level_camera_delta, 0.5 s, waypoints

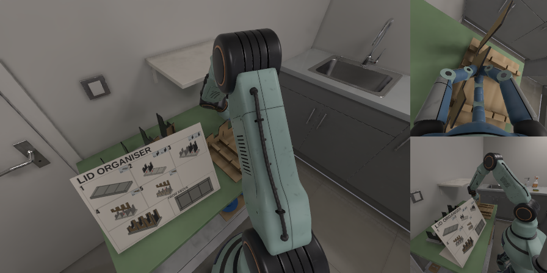R 152 553 685, 53 71 46, 64 1 -77, 0, tips 0 -11 145, 5 3 145, -4 3 146. Base. Camera 685, 0 72 70, 100 0 0

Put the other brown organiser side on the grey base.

R531435459500500500544t500530478i465480462m536479460 B500500500
